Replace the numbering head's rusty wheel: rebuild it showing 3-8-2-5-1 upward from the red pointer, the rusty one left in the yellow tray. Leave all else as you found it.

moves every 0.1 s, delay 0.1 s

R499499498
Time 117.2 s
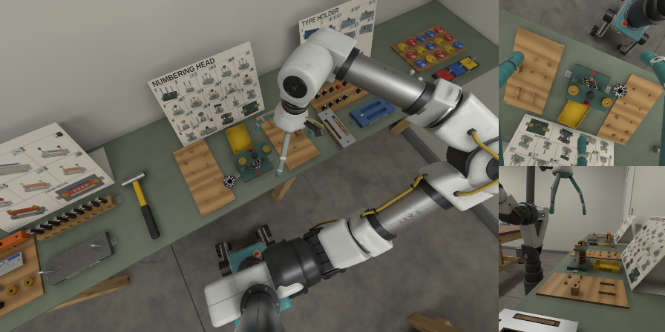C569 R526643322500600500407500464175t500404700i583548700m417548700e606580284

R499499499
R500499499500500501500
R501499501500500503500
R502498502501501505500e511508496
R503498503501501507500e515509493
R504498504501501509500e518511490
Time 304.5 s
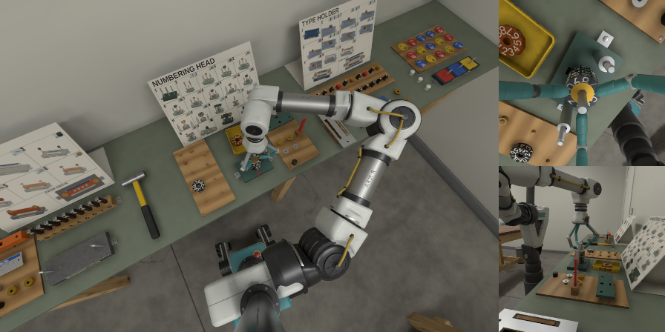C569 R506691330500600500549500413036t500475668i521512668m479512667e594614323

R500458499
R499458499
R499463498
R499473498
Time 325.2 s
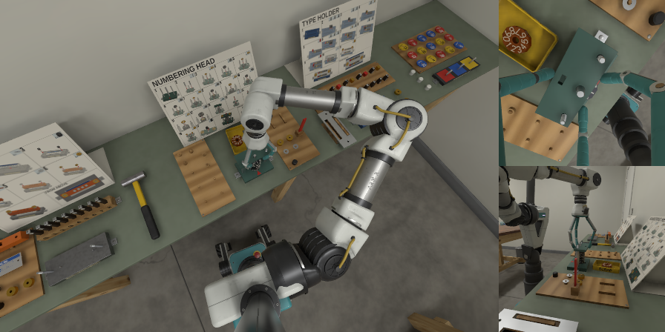C569 R506684329500600500549500413069t500449699i532519699m471519699e594611321

Rt500493500i512506500m489505500
Rt500495500m487506500
Rt500498500
Rt500502500m495502500
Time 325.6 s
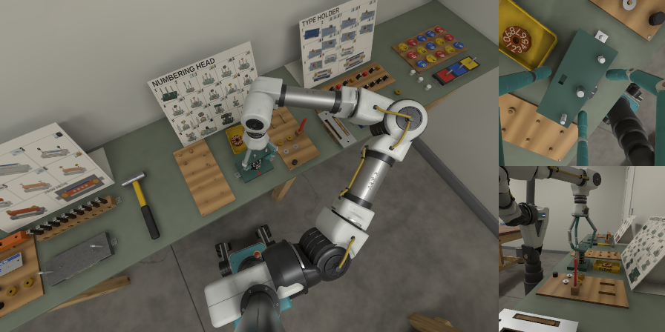C569 R506684329500600500549500413088t500444699i542524699m461524699e594611321

R499494498t500504500
R499484498t500504500i501501501e502494496
R502475501t500503500e504492494
R507471504e508493492
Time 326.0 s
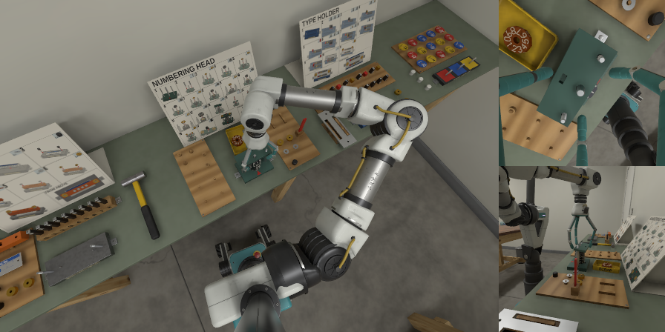C569 R506683329500600500549500413090t500447699i544525699m456525699e594611321

R519475512t500505500i494497500m505497500e517501490
R533484523t500510500i490494500m510494500e529511487
R545492532t500512500i490494500m510494500e534518485
R552497537t500512500i490494500m510494500e537521483
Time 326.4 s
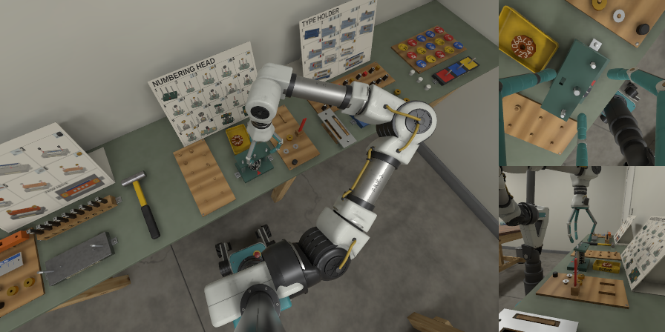C569 R512675333500600500549500413078t500454699i539523700m461523699e599610318

R554499538t500512500i490494500m510494500
R555499538t500504499i495497499m505497499
R555499538t500501500i499499500m501500500
R554499539t500501500i498499500m501500500
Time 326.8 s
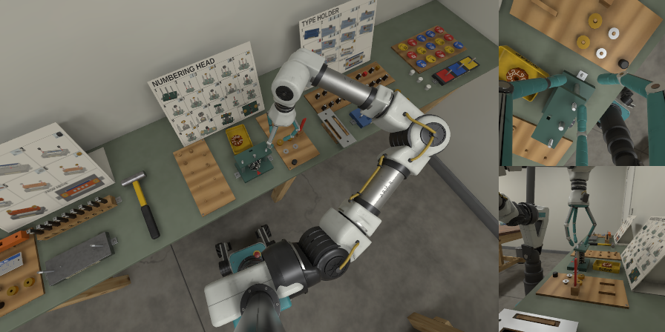C569 R529675346500600500549500413050t500468699i528516699m473515699e610617313

R553498538t500506499i493496499m507496499
R552498537t500501500i498499500m501499500e516511488
R547499533t500501500i498499500m501499500
R539500527t500499501i502501501m498501501
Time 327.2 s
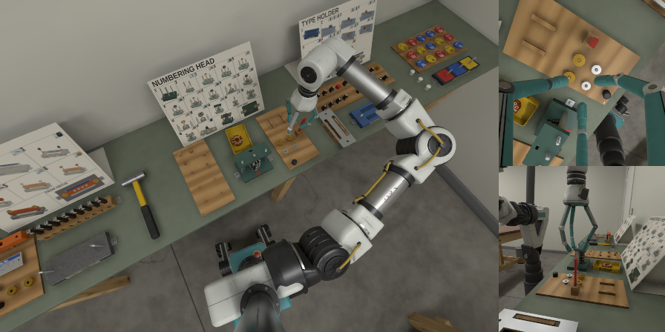C569 R546675359499600500549500413042t500471699i523513699m477514698e617623309

R527501519
R514500510
hold
hold
